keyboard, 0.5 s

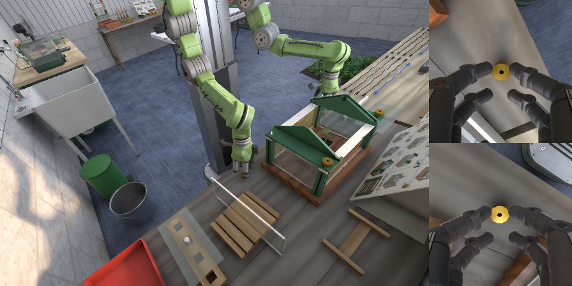R 16 609 485, 0 100 0, 37 0 93, 19, tips 18 -17 146, 18 17 147, -18 18 146, -18 -17 147. L 430 608 815, 0 100 0, -8 0 100, 18, tips 19 17 147, 18 -17 147, -18 -17 147, -18 17 146. Base. Camera 661, -11 68 73, 99 17 0

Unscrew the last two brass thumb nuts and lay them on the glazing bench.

R> d27 r83 s15 e14 L> d11 r73 s59 e34
